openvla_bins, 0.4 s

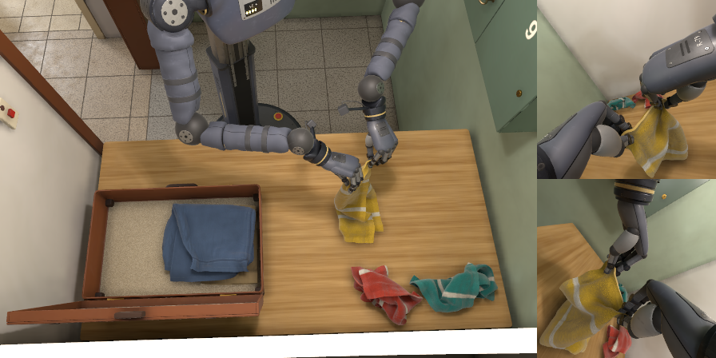R 241 10 1230, 28 68 68, 95 -10 -28, 0, tips 18 39 124, 21 54 127, 5 53 127, -12 47 122, -28 49 109. L 311 -54 1258, -5 62 79, -46 -71 53, 0, tips 15 -44 123, 22 -56 127, 3 -49 126, -12 -47 121, -28 -49 109. Base. Camera 1402, -2 -35 -94

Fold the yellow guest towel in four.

117 124 146 128 128 128 0 128 128 128 128 128 128 128 128 128 128 128 128 128 128 128 118 123 146 127 130 127 0 128 128 128 128 128 128 128 128 128 128 128 128 128 128 128 128 128 128
